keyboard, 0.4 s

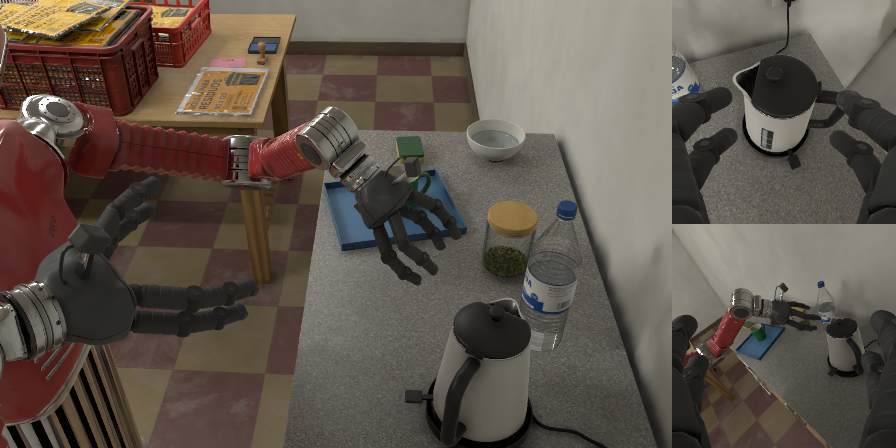R -150 433 508, 64 20 74, 67 33 -66, 126, tips 18 -74 147, 18 74 147, -18 74 147, -18 -74 147. L 133 689 789, 67 62 -41, -47 -7 -88, 79, tips 19 48 147, 18 -47 147, -18 -47 147, -18 47 147. Camera 1011, -1 62 78, 100 2 0

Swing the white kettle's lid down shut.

esc
